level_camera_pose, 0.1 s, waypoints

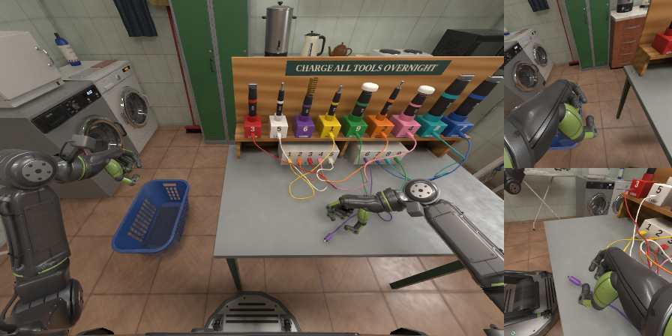R 272 508 239, -37 85 -37, -76 -4 65, 16, tips 17 25 107, 17 69 108, 7 43 74, -10 40 66, -21 39 59. L -335 376 341, 44 88 16, 28 4 -96, 17, tips 17 -25 106, 17 -69 107, 6 -44 74, -10 -40 66, -22 -39 59. Base. Head 0 46. Camera 556, 0 72 70, 100 0 0
R568627310463585463424496565016t500500500i500500500m500500500r500500500l500500500 L416594335544588516528504404017t500500500i500500500m500500500r500500500l500500500 B500500500 E500500

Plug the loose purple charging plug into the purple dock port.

R567629309462585464426496568014t500502499i500498499l499500500 L416594335544588517530504405017t500501501m500500499l500500499 E499500
